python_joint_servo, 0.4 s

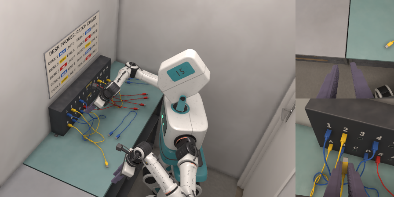R joints 97 29 -79 101 63 -101 84, 571 -143 170, 54 -17 -82, -31 -95 0, 13. L joints 119 83 -84 123 101 -96 30, 399 348 215, 40 -9 -91, -21 -98 0, 28. Torso joints 303. Camera 435 1189 1472, -11 -74 -66, -99 5 12
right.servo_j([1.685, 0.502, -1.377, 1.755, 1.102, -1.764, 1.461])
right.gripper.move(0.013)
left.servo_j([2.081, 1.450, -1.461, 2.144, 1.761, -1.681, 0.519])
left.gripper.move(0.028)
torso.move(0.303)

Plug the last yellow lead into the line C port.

right.servo_j([1.559, 0.521, -1.455, 1.643, 0.956, -1.641, 1.493])
right.gripper.move(0.000)
left.servo_j([2.079, 1.454, -1.462, 2.148, 1.760, -1.678, 0.519])
torso.move(0.305)
